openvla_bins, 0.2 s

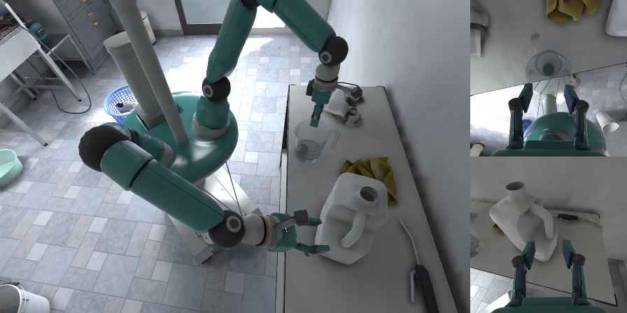R 194 185 551, 90 18 39, 9 81 -59, 50. L 277 -136 798, 10 59 80, -40 76 -51, 57. Camera 806, -9 -58 -81

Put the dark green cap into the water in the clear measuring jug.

128 128 128 128 128 128 133 127 125 123 128 128 128 153
